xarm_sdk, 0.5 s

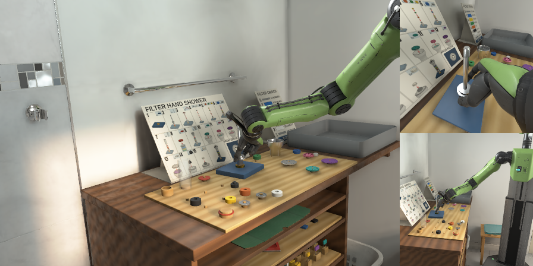R 358 -605 67, 28 -42 -86, -83 -56 0, 30, tips 15 17 124, 17 78 126, 7 44 63, -10 42 56. Base. Camera 914 514 427, -33 -92 -21, -93 35 -6
arm.set_servo_cartesian([358.1, -605.1, 67.1, -179.9, -30.2, -56.2])
arm.set_gripper_position(262)
arm.move_thumb(15.1, 16.8, 124.3)
arm.move_index(16.6, 78.3, 125.5)
arm.move_middle(6.5, 44.5, 63.5)
arm.move_ring(-10.1, 41.8, 56.3)
base.move(0.0, 0.0, 0.0)

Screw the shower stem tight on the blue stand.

arm.set_servo_cartesian([357.0, -606.3, 66.6, -180.1, -37.1, -12.5])
arm.set_gripper_position(293)
arm.move_thumb(15.1, 12.8, 124.3)
arm.move_index(15.5, 79.4, 125.5)
arm.move_middle(6.5, 43.6, 74.2)
arm.move_ring(-10.1, 40.2, 64.7)
